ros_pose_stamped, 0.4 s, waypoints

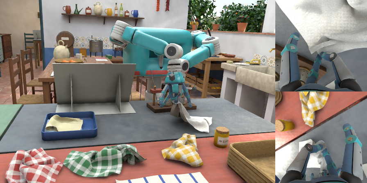R 620 -163 149, 21 1 -98, -96 -18 -21, 0, tips 0 -2 121, 75 0 122, 0 6 125, -75 0 122. L 458 -63 65, 0 1 -100, 98 -19 0, 0, tips 0 4 123, 75 0 122, 0 -4 127, -81 0 120. Base. Camera 1489 -644 452, -91 32 -26, 32 95 4
right_pose: {position: {x: 0.6200, y: -0.1628, z: 0.1486}, orientation: {x: -0.764, y: 0.636, z: -0.078, w: 0.075}}
right_gripper: {position: 0.0000}
right_thumb: {thumb_x: 0.0000, thumb_y: -0.0025, thumb_z: 0.1206}
right_index: {index_x: 0.0752, index_y: 0.0000, index_z: 0.1217}
right_middle: {middle_x: 0.0000, middle_y: 0.0064, middle_z: 0.1251}
right_ring: {ring_x: -0.0754, ring_y: 0.0000, ring_z: 0.1216}
left_pose: {position: {x: 0.4582, y: -0.0633, z: 0.0647}, orientation: {x: -0.770, y: -0.638, z: -0.004, w: 0.002}}
left_gripper: {position: 0.0000}
left_thumb: {thumb_x: 0.0000, thumb_y: 0.0044, thumb_z: 0.1230}
left_index: {index_x: 0.0749, index_y: 0.0000, index_z: 0.1221}
left_middle: {middle_x: 0.0000, middle_y: -0.0040, middle_z: 0.1270}
left_ring: {ring_x: -0.0806, ring_y: 0.0000, ring_z: 0.1203}
base: {forward: 0.0000, left: 0.0000, turn_left: 0.000}

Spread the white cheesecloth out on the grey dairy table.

right_pose: {position: {x: 0.6171, y: -0.1652, z: 0.1577}, orientation: {x: -0.757, y: 0.644, z: -0.079, w: 0.080}}
right_thumb: {thumb_x: 0.0000, thumb_y: 0.0217, thumb_z: 0.0997}
right_index: {index_x: 0.0759, index_y: 0.0000, index_z: 0.1217}
right_middle: {middle_x: 0.0000, middle_y: -0.0353, middle_z: 0.0806}
right_ring: {ring_x: -0.0753, ring_y: 0.0000, ring_z: 0.1216}
left_pose: {position: {x: 0.4643, y: -0.0577, z: 0.0815}, orientation: {x: -0.767, y: -0.641, z: -0.012, w: -0.006}}
left_thumb: {thumb_x: 0.0000, thumb_y: -0.0241, thumb_z: 0.0979}
left_index: {index_x: 0.0748, index_y: 0.0000, index_z: 0.1221}
left_middle: {middle_x: 0.0000, middle_y: 0.0436, middle_z: 0.0800}
left_ring: {ring_x: -0.0851, ring_y: 0.0000, ring_z: 0.1171}
